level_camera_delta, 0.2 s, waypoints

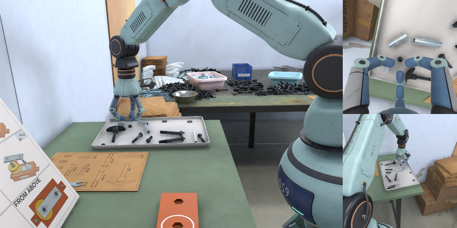R -157 319 956, -1 100 -1, -15 -1 -99, 26, tips 0 -21 133, 18 10 132, -18 11 132. Base. Camera 351, -1 30 95, 100 3 0

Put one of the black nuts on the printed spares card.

R500512500500500500495t500502499i497498499m503498499 B500500500
